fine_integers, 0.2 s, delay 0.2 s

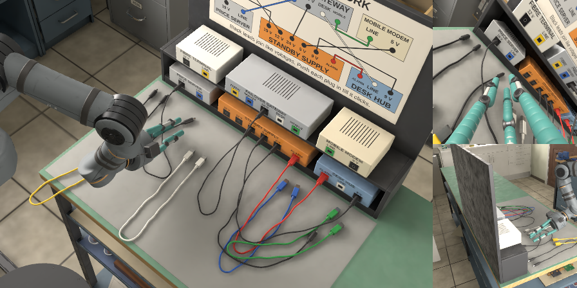R 565 -152 42, 94 1 -34, 34 0 94, 28. Base. Camera -140 -830 1257, 48 36 -80, 64 -77 4
56527,-15208,4203,14584,14635,10290,2795,0,0,0

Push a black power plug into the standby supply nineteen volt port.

57354,-14980,4201,14965,14086,9908,2794,0,2,0
